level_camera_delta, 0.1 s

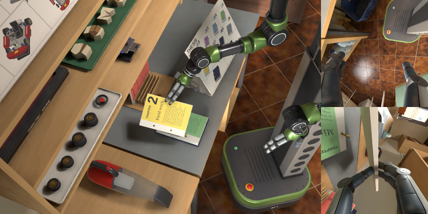R -61 1305 884, -60 27 -75, 17 -87 -46, 1, tips 0 -8 143, 12 10 146, -12 11 146. L 412 1366 668, -27 96 -6, 94 28 22, 126, tips 0 75 145, 12 -74 147, -12 -74 147. Base. Camera 1485, -6 84 55, 100 8 0

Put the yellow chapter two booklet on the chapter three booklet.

R562528506488515480499t500525485i500477487m500476487 L500500500 B500500500
